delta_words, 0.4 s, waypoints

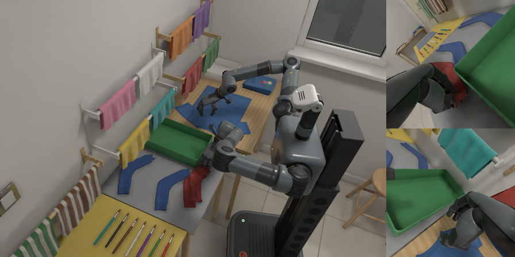R 157 1184 1387, 1 100 0, -100 1 3, 40, tips 17 18 123, 26 75 125, 6 75 124, -15 76 121. L 161 1300 1119, -1 100 0, 63 0 78, 0, tips 17 -44 121, 24 -56 124, 6 -56 123, -13 -53 121. Base. Camera 1346, 5 68 73, 100 -7 0

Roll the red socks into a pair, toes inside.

R right 0 open 1t500500500i500500500m500500500r500500500 L left 12 up 3 near 35 cw 2t504477488i499517493m500507497r500500500 B500500500
